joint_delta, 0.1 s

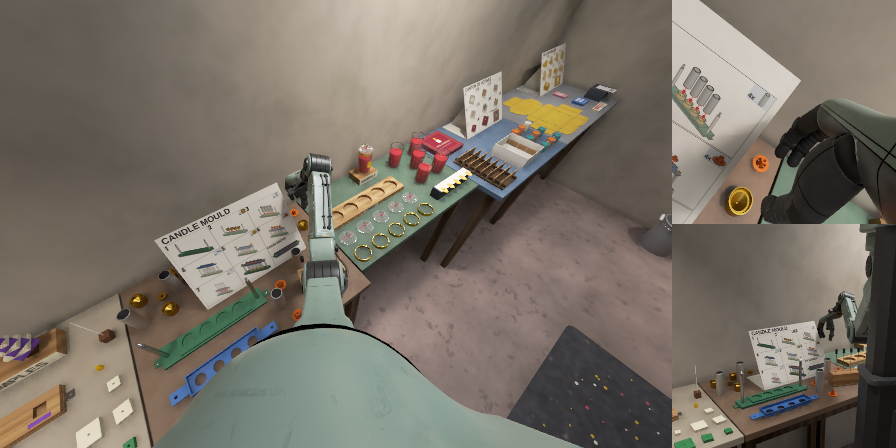R joints 6 40 73 20 -81 -31, 794 16 175, -1 0 -100, 88 47 -1, 48, tips 20 22 149, 31 90 150, 8 90 150, -13 48 79. Torso joints 686. Base. Camera 105 -13 860, 62 -11 -78, -17 -99 0

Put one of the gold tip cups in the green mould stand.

R498483465501554482503t500498500i500502500m500502500r500500500 B500500500
